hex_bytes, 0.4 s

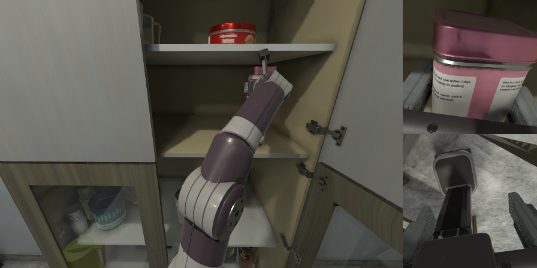R 388 559 20, 0 100 0, 70 0 -72, 94. L 212 38 584, 22 4 97, 97 0 -22, 80. Camera 781, 0 35 94, 100 0 0

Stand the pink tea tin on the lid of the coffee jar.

8008008008008008000007EA8007FC800800800000
